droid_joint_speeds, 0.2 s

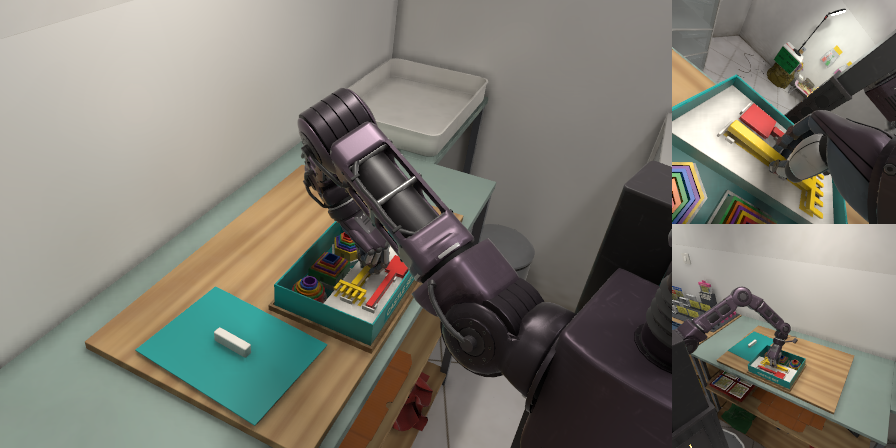R joints 9 118 -128 85 3 67 -40, -133 -498 80, 0 0 -100, -22 98 0, 7, tips 13 27 105, 20 47 106, 6 47 106, -9 36 47, -18 35 43. Torso joints 604. Base. Camera 543 11 773, -61 -54 -58, -69 72 5

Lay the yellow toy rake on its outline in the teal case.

[0.04, -0.06, -0.02, -0.02, 0.02, -0.04, 0.01, 1.00, 0.000, 0.000, 0.000, 0.000, 0.000, 0.000, 0.000, 0.000, 0.000, 0.000, 0.000, 0.000, 0.000, 0.000, 0.000, 0.000, 0.000, 0.000, 0.00]
